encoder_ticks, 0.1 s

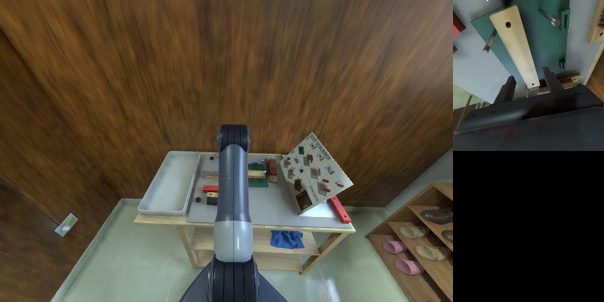R joints 48 58 56 -22 67 102, 396 -489 929, -26 -24 -94, 63 -77 2, 59. Torso joints 526. Base. Camera 0 89 1566, 54 -58 -61, -73 -68 0
2594,2703,2690,1793,2813,3207,59,526,0,0,2048

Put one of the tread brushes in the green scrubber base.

2566,2729,2704,1710,2814,3286,75,526,0,0,2048
